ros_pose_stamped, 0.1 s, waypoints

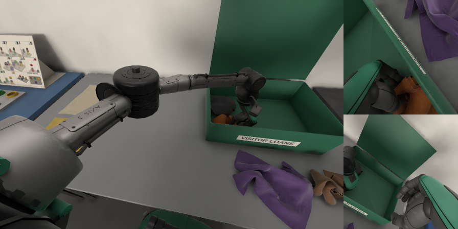R 444 -301 370, 9 1 -100, 98 16 9, 32, tips 15 23 124, 21 70 126, 4 70 125, -12 71 122, -27 73 109. L 526 -90 31, -4 42 -91, -13 90 42, 9, tips 18 -33 125, 22 -58 126, 4 -56 125, -12 -51 122, -28 -52 109. Base. Head 19 40. Camera 140 28 480, 63 25 -74, 32 -95 -5
right_pose: {position: {x: 0.4438, y: -0.3009, z: 0.3697}, orientation: {x: 0.649, y: 0.759, z: 0.035, w: 0.031}}
right_gripper: {position: 0.0316}
right_thumb: {thumb_x: 0.0155, thumb_y: 0.0229, thumb_z: 0.1242}
right_index: {index_x: 0.0208, index_y: 0.0696, index_z: 0.1255}
right_middle: {middle_x: 0.0040, middle_y: 0.0696, middle_z: 0.1253}
right_ring: {ring_x: -0.0124, ring_y: 0.0708, ring_z: 0.1219}
right_little: {little_x: -0.0272, little_y: 0.0726, little_z: 0.1093}
left_pose: {position: {x: 0.5262, y: -0.0901, z: 0.0310}, orientation: {x: 0.069, y: -0.974, z: -0.215, w: 0.005}}
left_gripper: {position: 0.0090}
left_thumb: {thumb_x: 0.0180, thumb_y: -0.0334, thumb_z: 0.1245}
left_index: {index_x: 0.0220, index_y: -0.0585, index_z: 0.1256}
left_middle: {middle_x: 0.0043, middle_y: -0.0563, middle_z: 0.1254}
left_ring: {ring_x: -0.0124, ring_y: -0.0512, ring_z: 0.1224}
left_little: {little_x: -0.0279, little_y: -0.0523, little_z: 0.1090}
base: {forward: 0.0000, left: 0.0000, turn_left: 0.000}
head: {pan: 0.331, tilt: 0.700}

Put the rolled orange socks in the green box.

right_pose: {position: {x: 0.4434, y: -0.3013, z: 0.3701}, orientation: {x: 0.649, y: 0.759, z: 0.034, w: 0.030}}
right_gripper: {position: 0.0314}
right_thumb: {thumb_x: 0.0154, thumb_y: 0.0233, thumb_z: 0.1242}
right_index: {index_x: 0.0207, index_y: 0.0694, index_z: 0.1255}
right_middle: {middle_x: 0.0040, middle_y: 0.0697, middle_z: 0.1252}
right_ring: {ring_x: -0.0124, ring_y: 0.0708, ring_z: 0.1218}
right_little: {little_x: -0.0272, little_y: 0.0727, little_z: 0.1093}
left_pose: {position: {x: 0.5267, y: -0.0919, z: 0.0329}, orientation: {x: 0.068, y: -0.975, z: -0.214, w: 0.004}}
left_gripper: {position: 0.0000}
left_thumb: {thumb_x: 0.0155, thumb_y: -0.0414, thumb_z: 0.1220}
left_index: {index_x: 0.0210, index_y: -0.0560, index_z: 0.1242}
left_middle: {middle_x: 0.0043, middle_y: -0.0573, middle_z: 0.1249}
left_ring: {ring_x: -0.0124, ring_y: -0.0568, ring_z: 0.1218}
left_little: {little_x: -0.0279, little_y: -0.0588, little_z: 0.1090}
base: {forward: 0.0005, left: -0.0001, turn_left: 0.000}
head: {pan: 0.323, tilt: 0.700}
